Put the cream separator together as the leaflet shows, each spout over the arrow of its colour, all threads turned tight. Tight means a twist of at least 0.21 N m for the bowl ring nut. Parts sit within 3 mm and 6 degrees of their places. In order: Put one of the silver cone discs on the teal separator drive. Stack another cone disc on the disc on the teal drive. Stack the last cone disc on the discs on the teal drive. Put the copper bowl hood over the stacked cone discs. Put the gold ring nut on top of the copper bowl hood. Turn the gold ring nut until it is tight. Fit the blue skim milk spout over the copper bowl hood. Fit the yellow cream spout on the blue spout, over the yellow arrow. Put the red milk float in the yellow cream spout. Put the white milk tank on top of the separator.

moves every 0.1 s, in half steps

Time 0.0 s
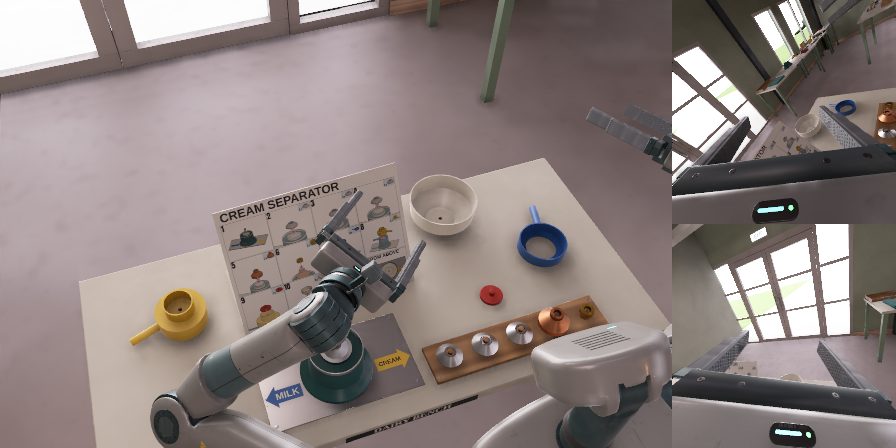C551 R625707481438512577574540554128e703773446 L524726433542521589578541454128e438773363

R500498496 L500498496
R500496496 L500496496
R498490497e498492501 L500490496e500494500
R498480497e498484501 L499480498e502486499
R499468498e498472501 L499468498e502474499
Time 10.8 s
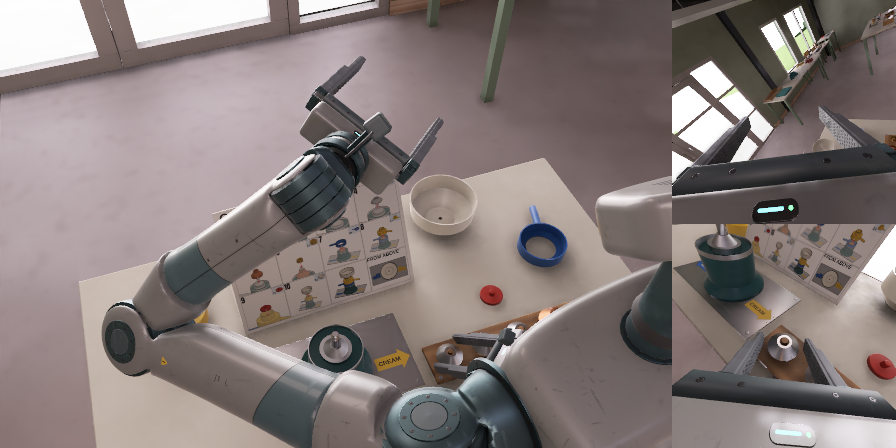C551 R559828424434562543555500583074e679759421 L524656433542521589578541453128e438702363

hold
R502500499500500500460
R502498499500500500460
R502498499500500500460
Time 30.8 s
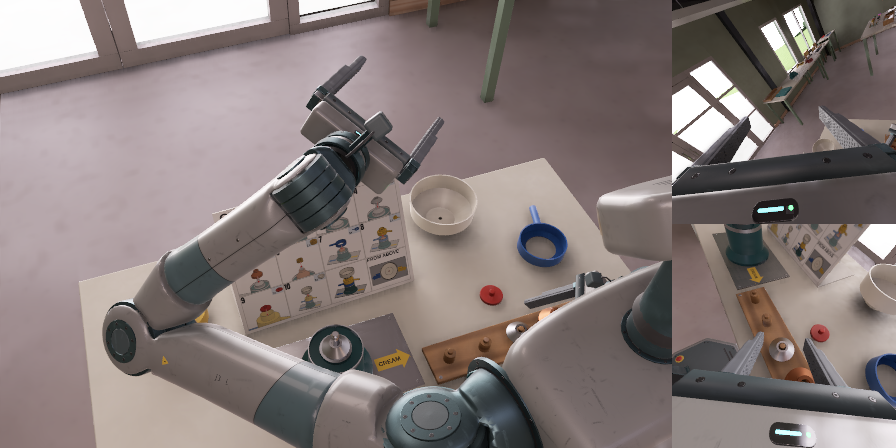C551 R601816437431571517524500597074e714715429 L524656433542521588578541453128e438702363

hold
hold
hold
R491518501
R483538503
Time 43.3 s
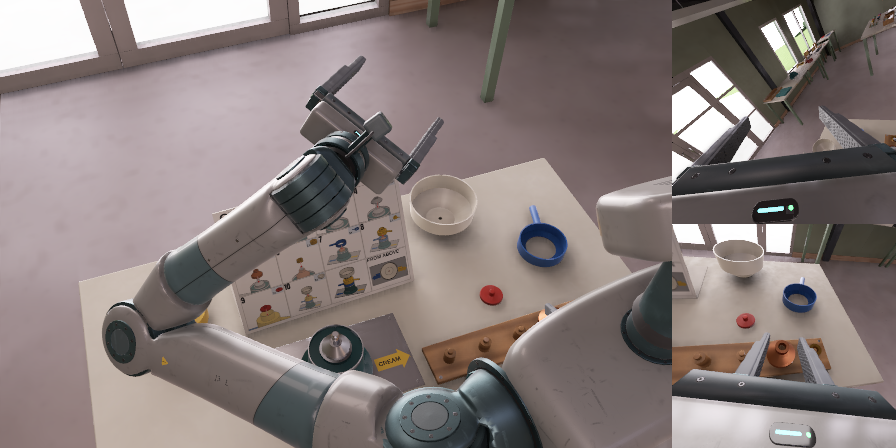C551 R621812444492563577599500511052e703744417 L524656433542521588578541453128e438702363

R497532518
R499532510
R499524503
R500516500
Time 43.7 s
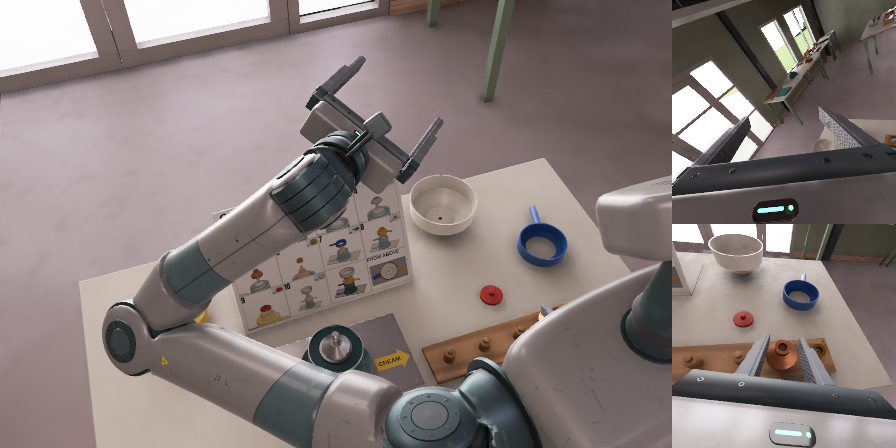C551 R621817446492563577599500511052e702745418 L524656434542521588578541453128e438702363

R501510497
hold
hold
R499500498
R499500498500500500460
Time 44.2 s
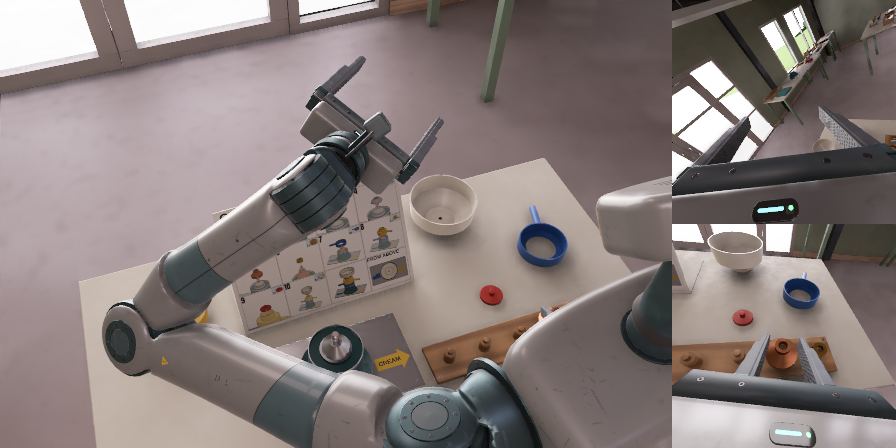C551 R621819446492563577599500511052e702745417 L524656433542521588578541453128e438702363

R499500498500500500460
R499498498500500500460
R501498497500500500490
R501498497500500500490
R501498497500500500490
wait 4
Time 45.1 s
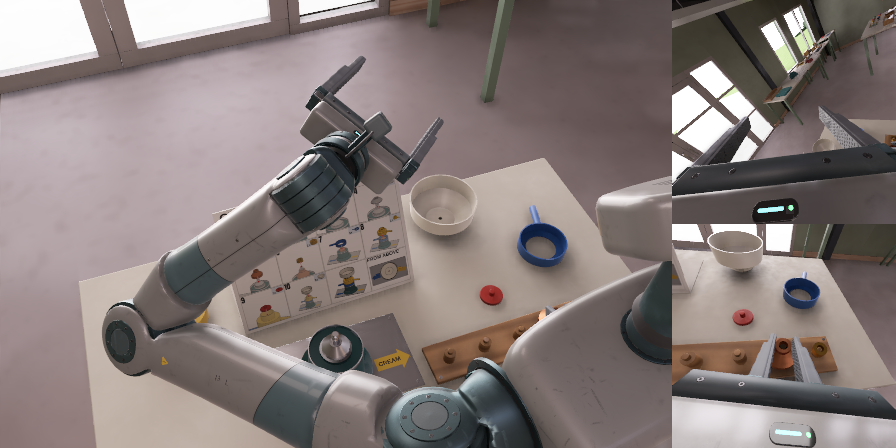C551 R621819446492563577599500511029e702745417 L524656433542521588578541453128e438702363

R499470498
R497442499500498500500
R486420496500494500500
R471416494500488500500
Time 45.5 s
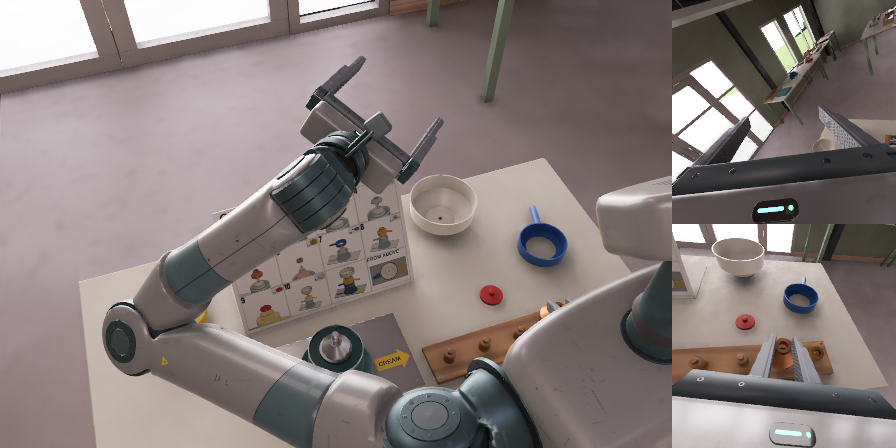C551 R620812446491563577599500512029e703743418 L524656433542521588578541453128e438702363

R439422499502482499500e479496531
R407430508503478501500e454510541
R381440515501476502500
R369448515501476502500
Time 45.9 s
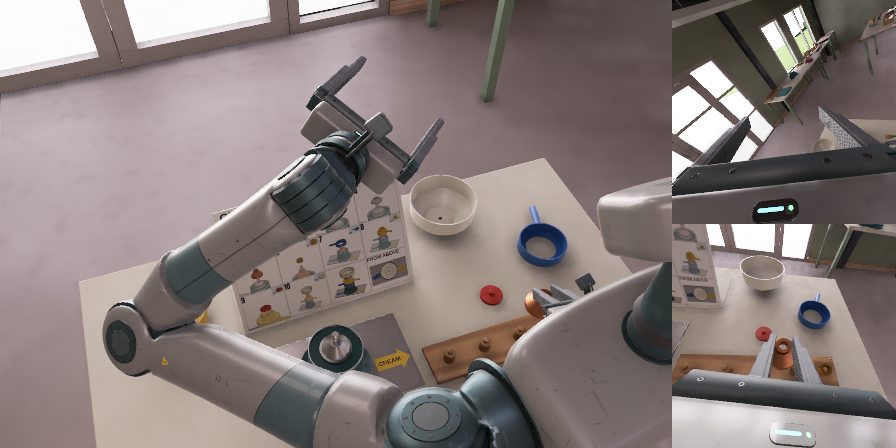C551 R607800447482563576597500523029e697744424 L524656433542521589578541453128e438702363

R364454506500474500500
R362458495501474502500
R363458481501472502500
R363458469501472502500
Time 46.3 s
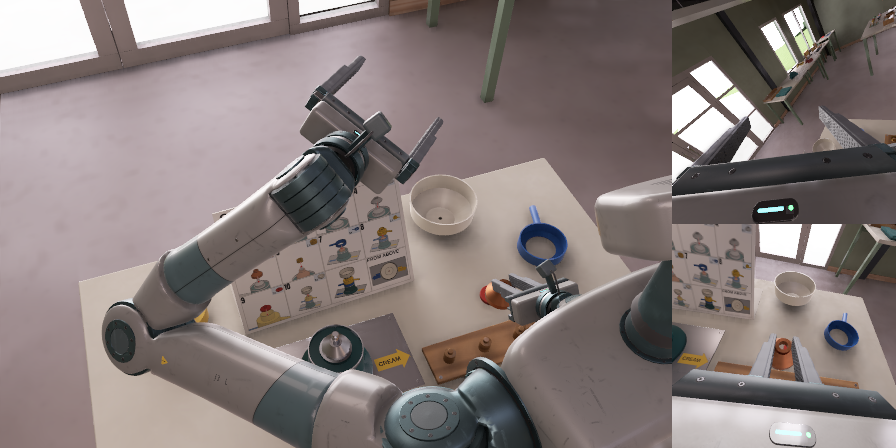C551 R584793447471563572593500537029e682750430 L524656434542521589578541453128e438702363

R366458458501470502500
R368458450500468500500e390522530
R372458441500464500500e392516529
R375460434500462500500e393510528
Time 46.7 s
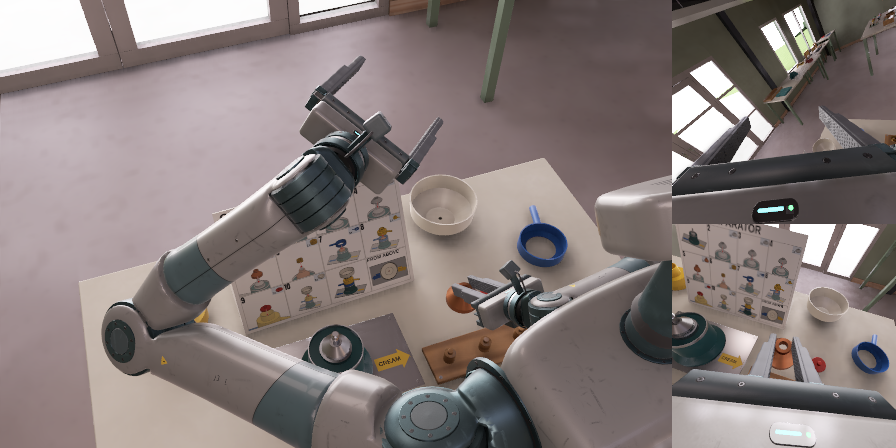C551 R562786439459563566585500553029e663755435 L524656433542521589578541454128e438702363

R374462433501460502500
R375462437501460502500
R370468445499462503500
R368474453498464501500
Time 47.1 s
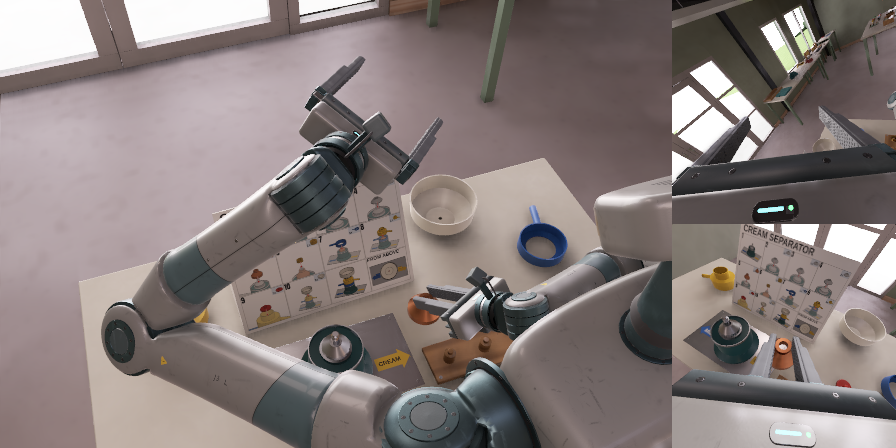C551 R540780429445562555571500571029e645756438 L524656433542521589578541454128e438702363

R363478460498466501500
R363484465500466500500
R361490466500468500500
R365500468501468502500
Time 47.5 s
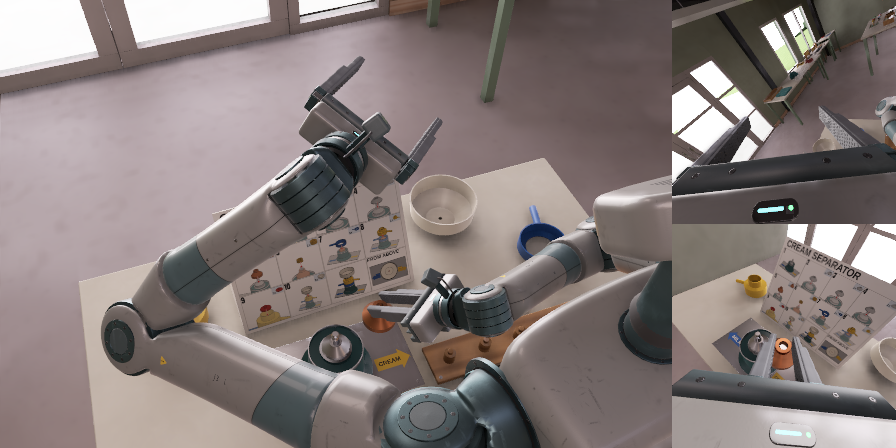C551 R517778423435563543556500583029e627753442 L523656433542521589578541454128e438702363

R380516471499470503500
R402534476499472503500
R440552485498480501500
R472562491
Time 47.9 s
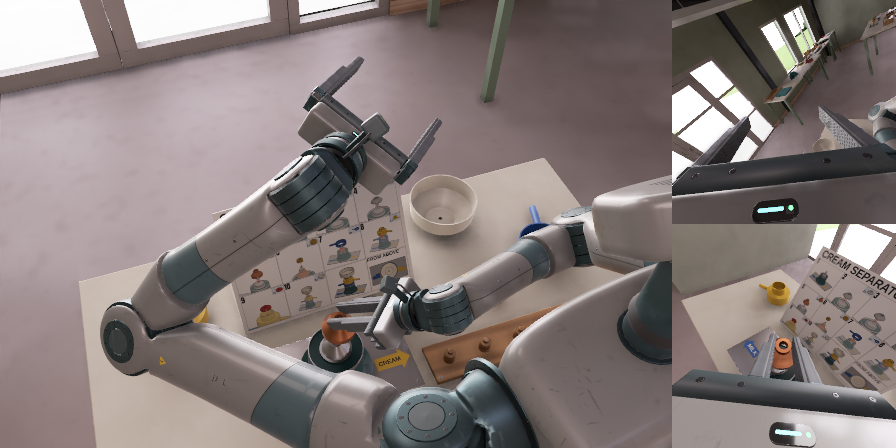C551 R498782418429562532542500591029e617750442 L523656433542521589578541454128e438702363

R494558497
R503546498
R504526500
hold
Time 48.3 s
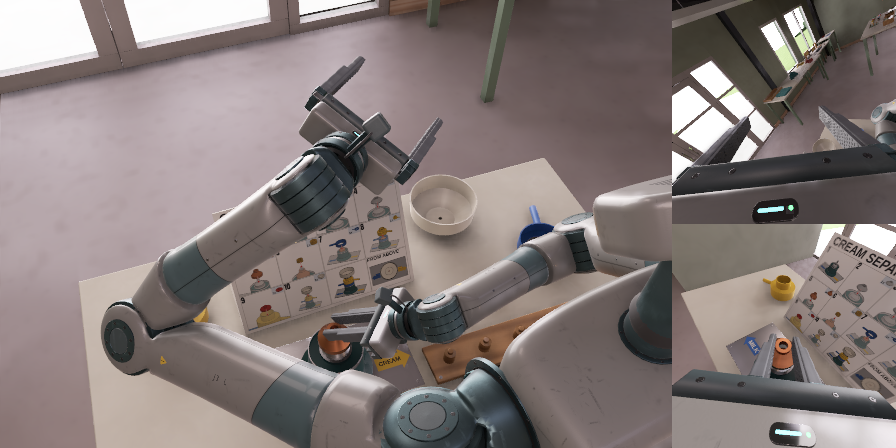C551 R497791418428563531540501592029e618753440 L524656433542521588578541453128e438702363

hold
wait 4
R504498500
hold
hold
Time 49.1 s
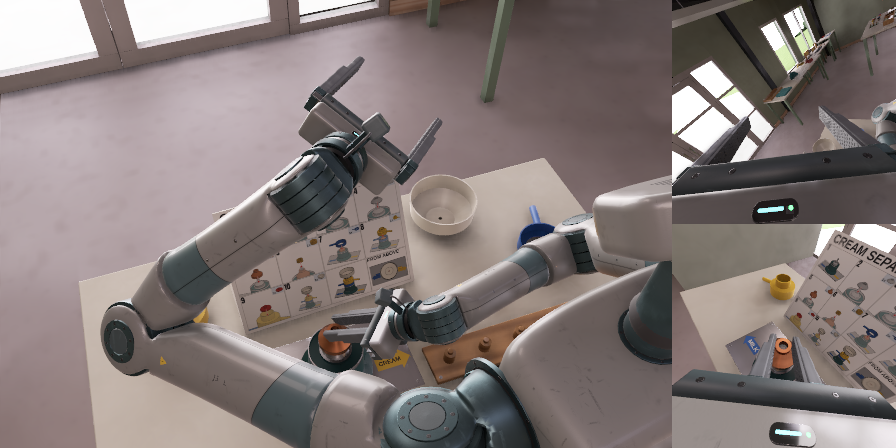C551 R497792418428563531540501592029e619753440 L523656433542521589578541453128e438702363

hold
R504500500
R504504500499500498500
R502512499
R502518499
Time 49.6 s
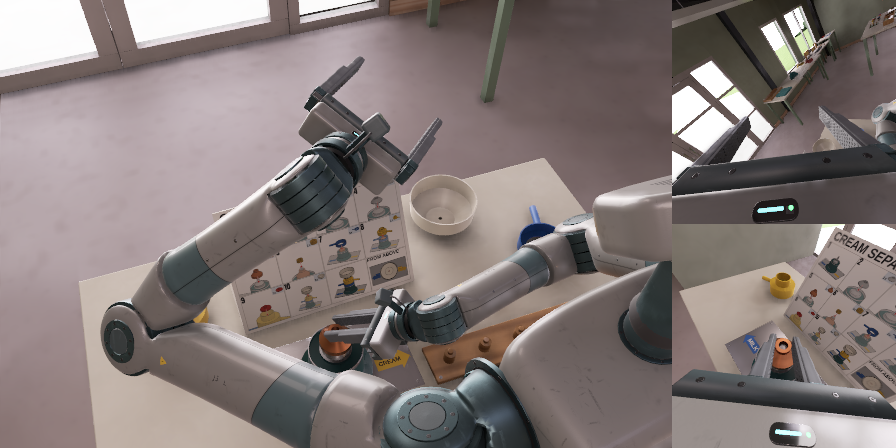C551 R497793418429563531540501592029e619753440 L523656433542521589578541453128e438702363

R502526499
R503528498
R504528500
R503520498
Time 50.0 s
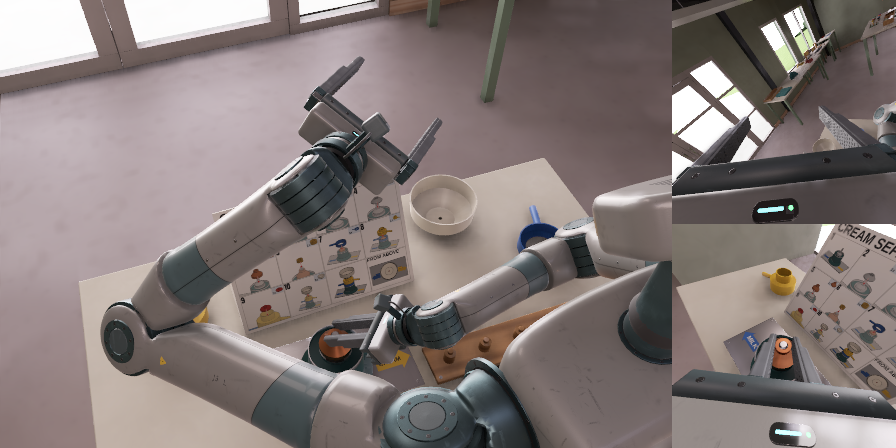C551 R497798418429564530540501592029e619755439 L523656433542521589578541453128e438702363

R503512498
hold
R502500499
hold
hold
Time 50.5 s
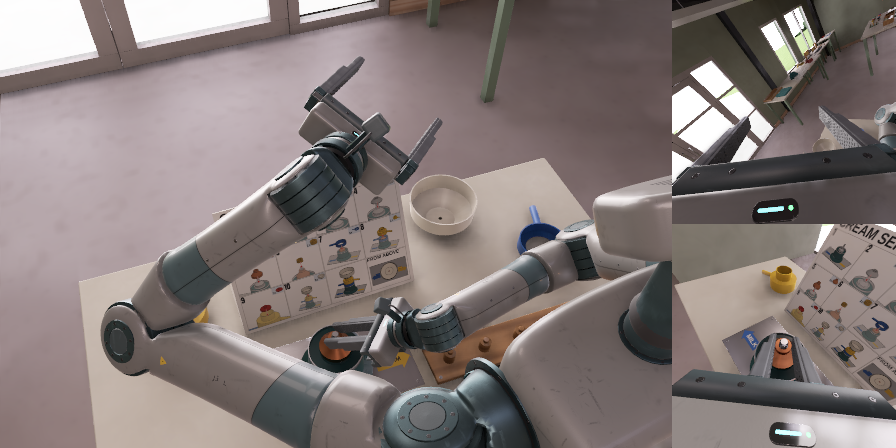C551 R497799418429563531540501592029e620755438 L523656433542521589578541453128e438702363

R502498499500500500513
hold
hold
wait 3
R506476499
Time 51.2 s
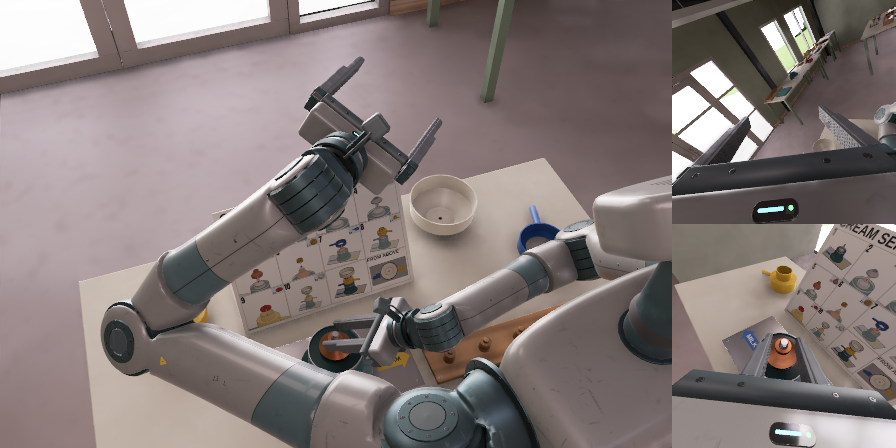C551 R497799418429564531540501592042e620755438 L523656433542521589578541453128e438702363

R513456502499502498500e500488512
R541452511497508495500
R574464519494516490500
R610482528491522485500
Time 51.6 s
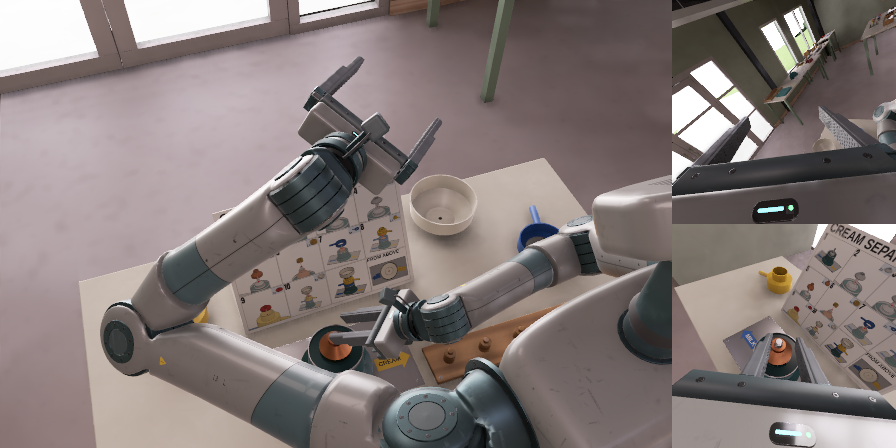C551 R503793420432566532544501590042e622753440 L523656433542520589578541453128e438702363

R633496533489526481500
R643508534488528479500
R648514534487530478510
R648518534487530478500
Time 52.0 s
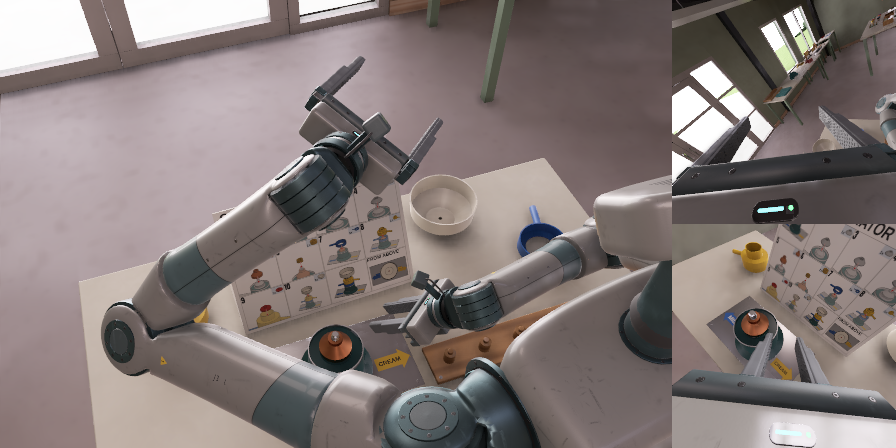C551 R525793426445575537557502582044e635752443 L524656433542521588578541453128e438702363

R649522533485530479500
R649524533483530480500e599488499
R649524533483530480500
R649524533483530482500
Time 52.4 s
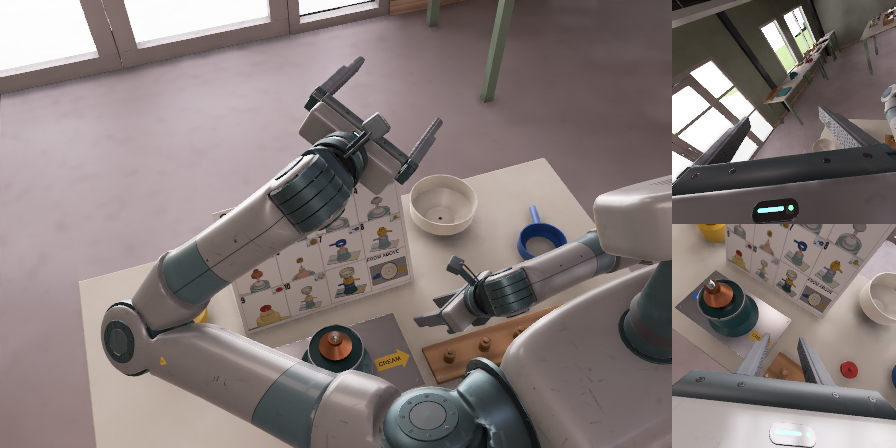C551 R550797431461584537570501571052e651750443 L523656433542521588578541453128e438702363

R647524532483530482500
R646526530481530483500
R645526528481530483500
R645528528479530484500
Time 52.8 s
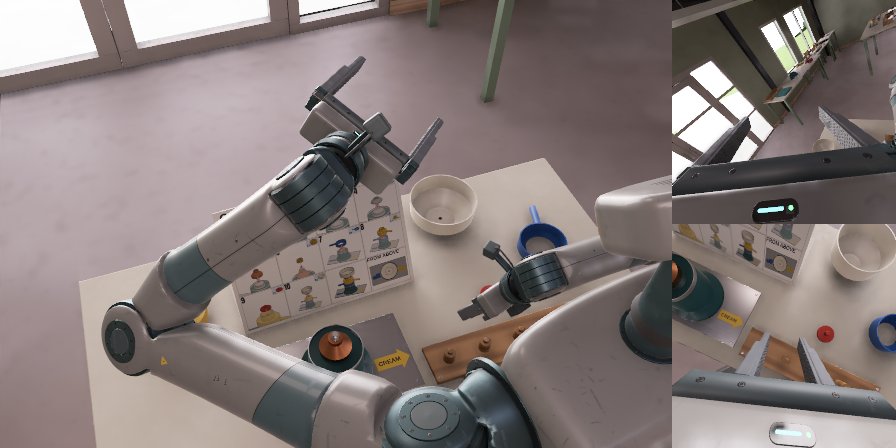C551 R574802437475591533582501558052e670744443 L524656433542521588578541453128e438702363

R645528528480530486500
R644528527478530487500
R644528527478530487500
R644530527477530488500
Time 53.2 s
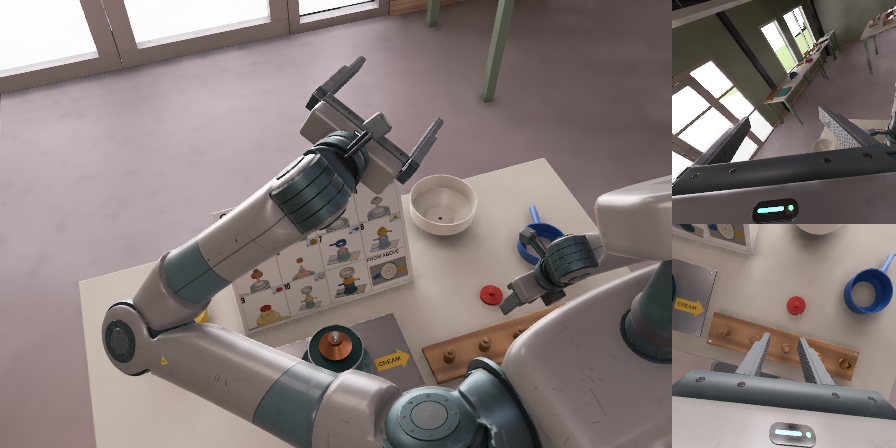C551 R598807442488596525591501543052e689734440 L524656433542521588578541453128e438702363

R641532526478530490500
R640532524477530493500
R638534525477528493500
R633536524477528493500
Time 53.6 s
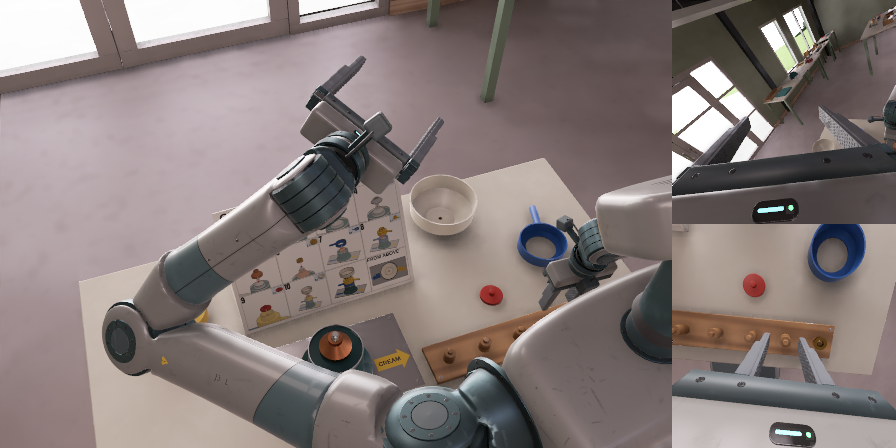C551 R622813447496599513596500526052e706721435 L524656433542521588578541453128e438702363

R623536523478526494500
R596534517482522497500
R569530510487516498500
R538520505492510498500
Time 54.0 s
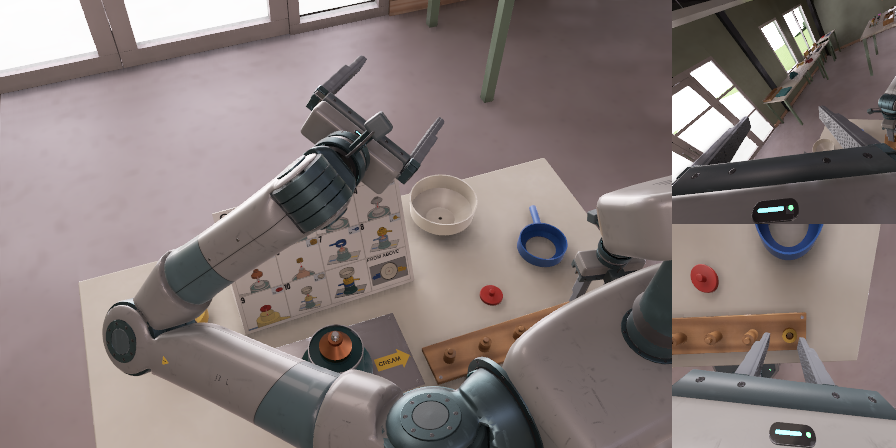C551 R639819450499600501599501513052e713713431 L524656434542521588578541453128e438702363

hold
hold
hold
hold
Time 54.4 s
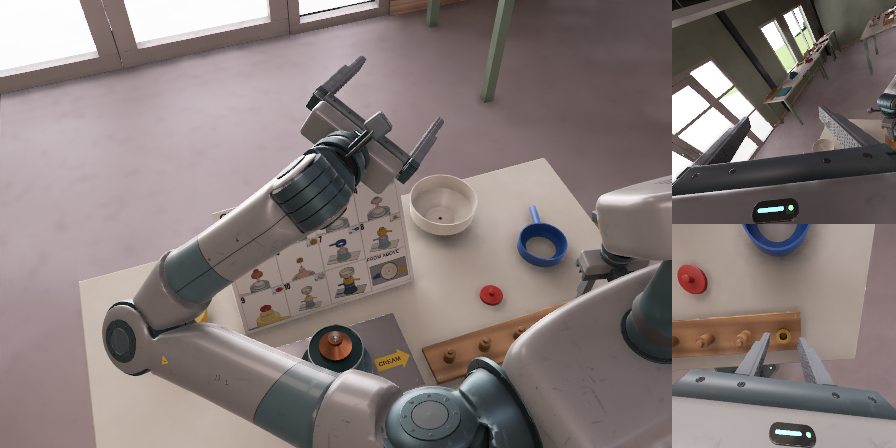C551 R641820451500600500599500511052e714713431 L524656434542521588578541453128e438702363

hold
hold
R497498495
hold
R497498495
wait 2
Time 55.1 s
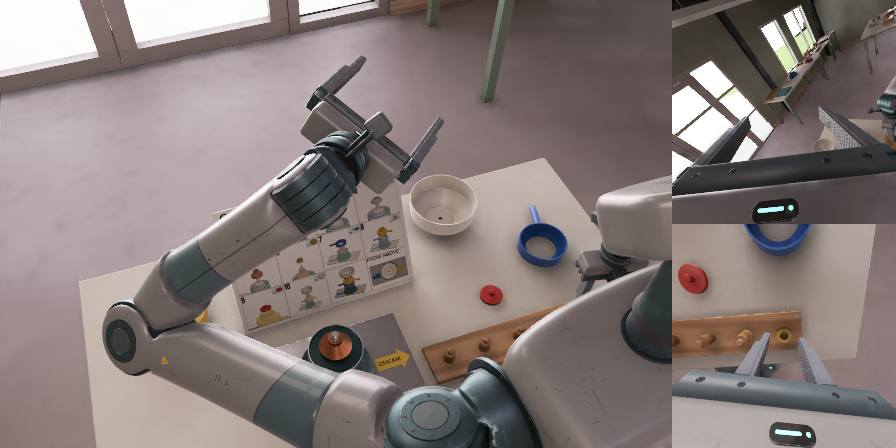C551 R641820450500600500599500511052e714713431 L524656434542521588578541453128e438702363

hold
R499516498
R500534500
R499542498
R499538498
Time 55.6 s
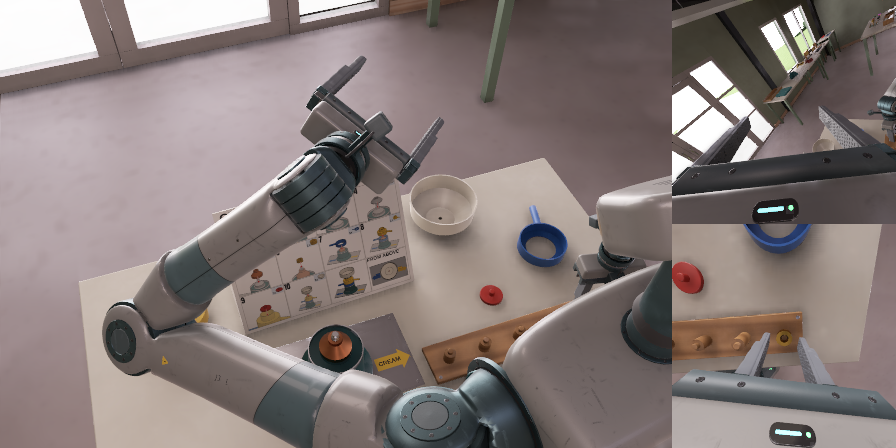C551 R641825451500600500599500511052e712716431 L524656433542521588578541453128e438702363

R499526498
R499516498
R499508498
hold
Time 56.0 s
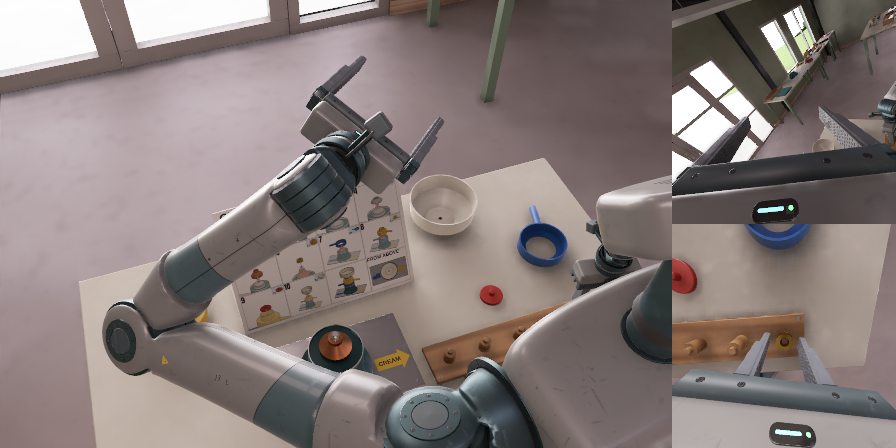C551 R641829451500600500599500511052e711718431 L524656434542521588578541453128e438702363

hold
R499500498
R499500498500500500460
R501498497500500500460
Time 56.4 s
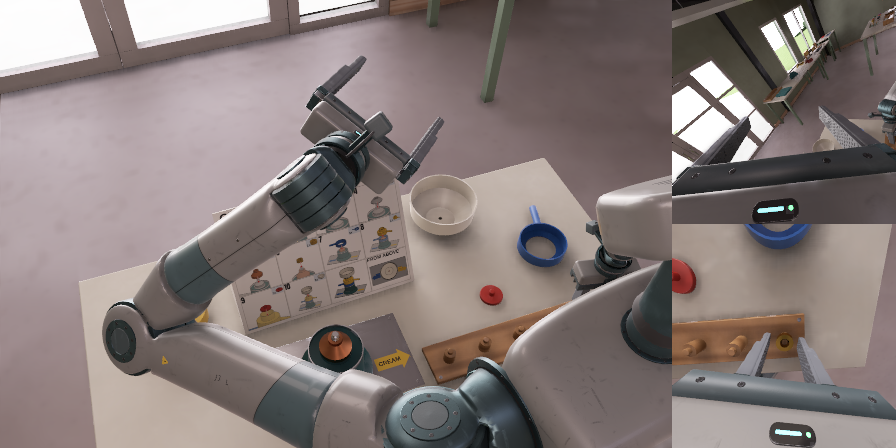C551 R641829451500600500599500511034e711718431 L524656434542521588578541453128e438702363

R501498497500500500460
R501498497502500499490
R499498498502500499490
R499498498500500500490
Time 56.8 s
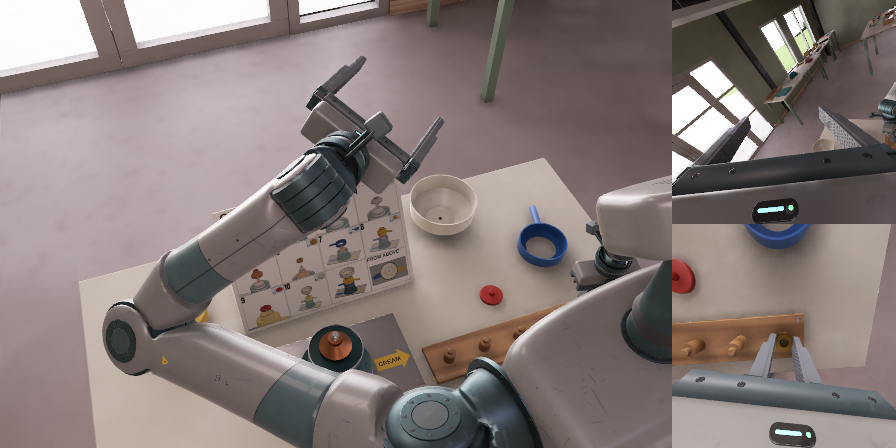C551 R641829451500600500599500511030e711718431 L524656434542521588578541453128e438702363

hold
hold
hold
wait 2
R495472496500496500500
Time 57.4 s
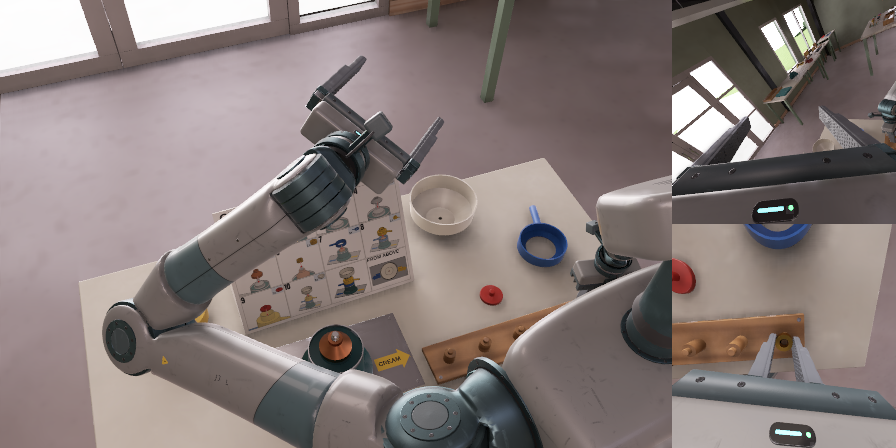C551 R641829451500600500599500511030e711718431 L524656434542521588578541453128e438702363

R485448495500492500500
R455428487501482502500
R423426480500474500500
R396432473500466500500
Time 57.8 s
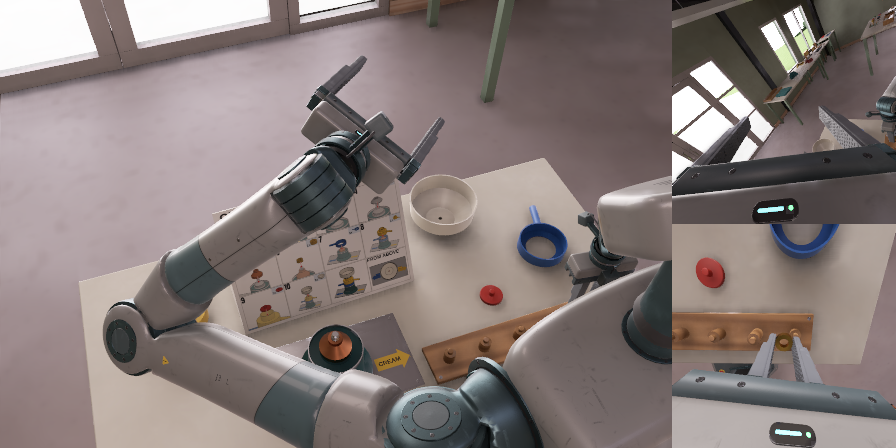C551 R633818449500600500598500522030e711716433 L524656433542521589578541453128e438702363

R380440471500462500500
R375446469500462500500
R371452467500462500500
R371454467500462500500
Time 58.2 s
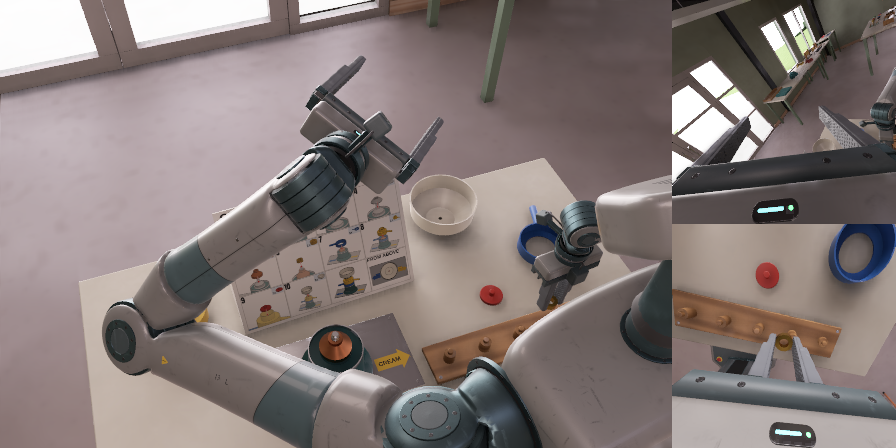C551 R612810444500600500590500543030e697724441 L524656434542521589578541453128e438702363

R370458468500462500500
R369460466500462500500
R369462466500462500500
R369464466500462500500
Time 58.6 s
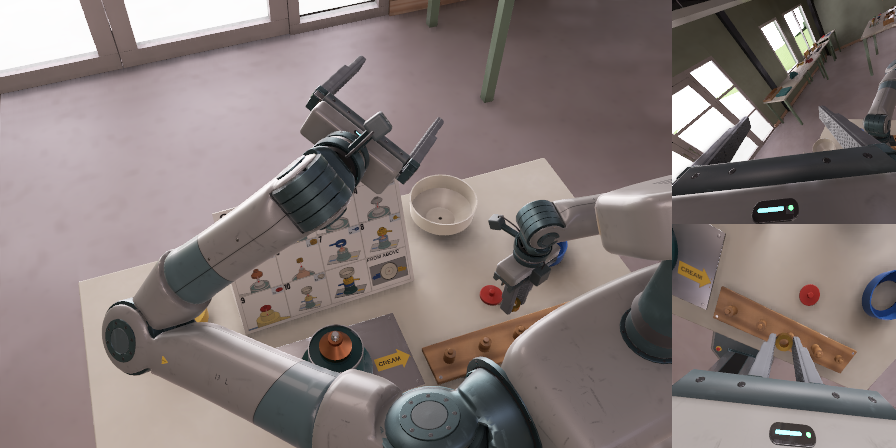C551 R590803439500600500579500562030e677732449 L524656433542521589578541453128e438702363

R367466467500462500500
R367468467500462500500
R367468467501462502500
R369470466501460502500
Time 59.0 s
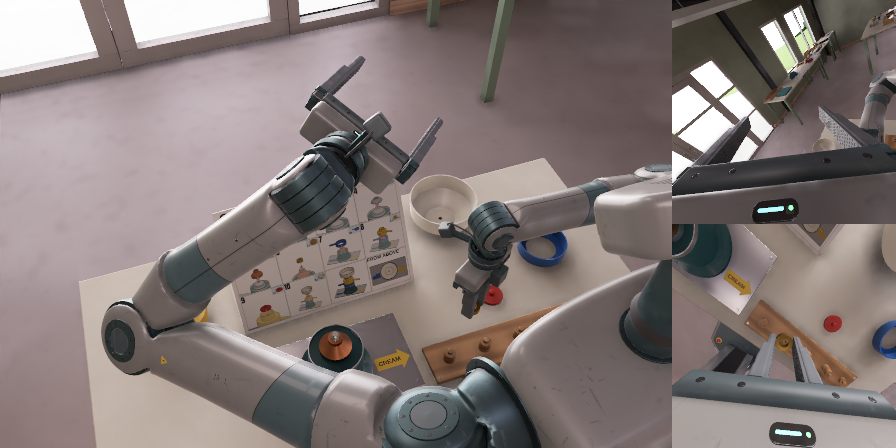C551 R567798433500600500563500578030e652735455 L524656433542521589578541454128e438702363

R369472466501460502500
R367472467500462500500
R367474467498462501500e356492497
R367474467499462503500
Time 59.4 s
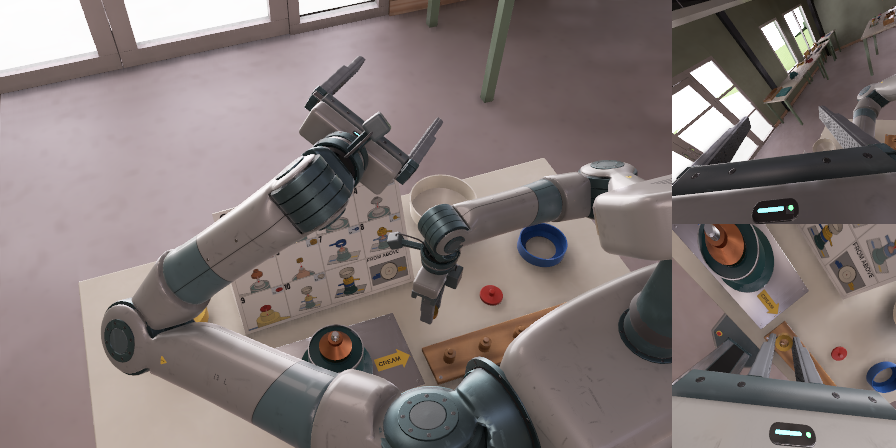C551 R545794428501600500544500590030e627734457 L523656433542521589578541454128e438702363

R369476466499462503500
R369478466501462502500
R369482466501462502500
R367484467501462502500
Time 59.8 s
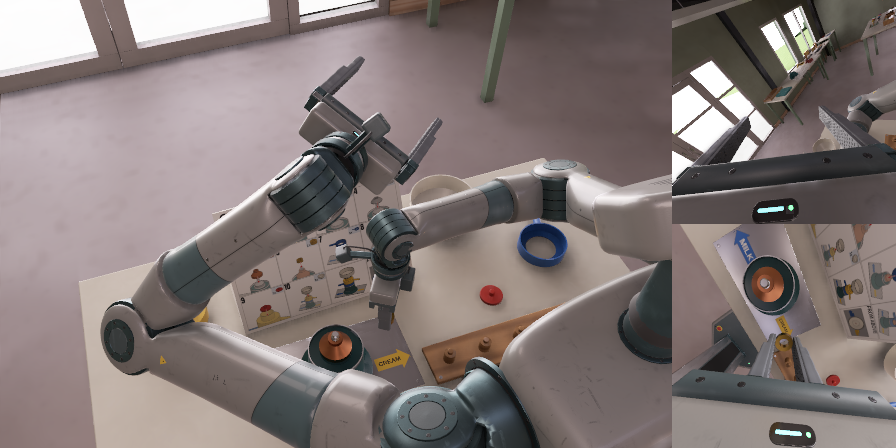C551 R522791423501600500523500597030e604730453 L523656433542521589578541454128e438702363

R370488468501462502500
R379496472501466502500
R399506474501470502500
R432514482499478503500
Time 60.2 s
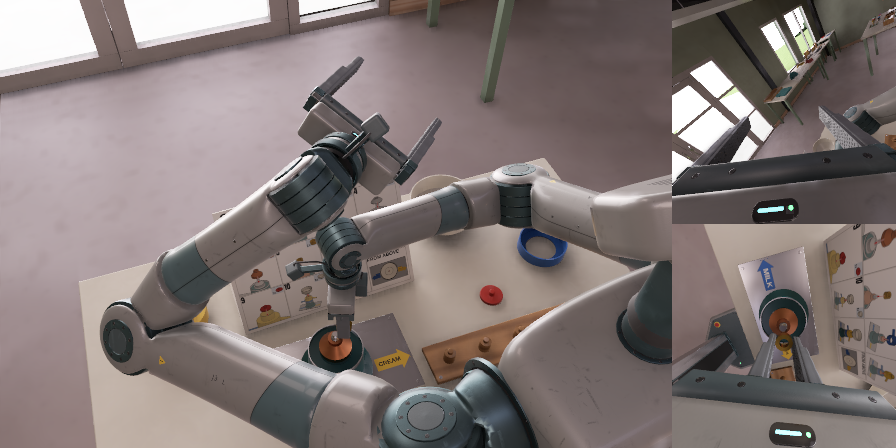C551 R502791418501600500503500600030e584725446 L523656433542521589578541454128e438702363

R464518491
R489514497
R499508498501498502500
hold
